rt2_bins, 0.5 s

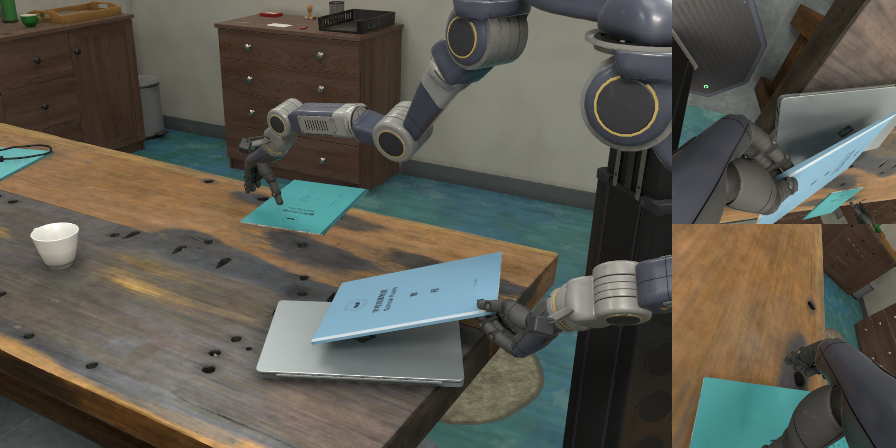R 387 -745 49, -10 -4 -99, 49 -87 -2, 96, tips 15 -12 123, 21 106 124, 4 106 126, -13 107 122, -28 104 102. L 155 17 129, 40 -92 0, 0 0 100, 0, tips 15 -40 124, 19 -55 125, 3 -53 125, -12 -50 120, -28 -51 109. Camera 577 923 698, -20 -90 -40, -98 22 -1

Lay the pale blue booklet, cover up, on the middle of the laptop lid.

0 128 128 128 128 128 128 0 128 128 128 128 128 128 128 128 128 128 128 128 128 128 128 131 135 72 153 141 135 255 128 128 128 128 128 128 128 128 128 128 128 128 128 128 128
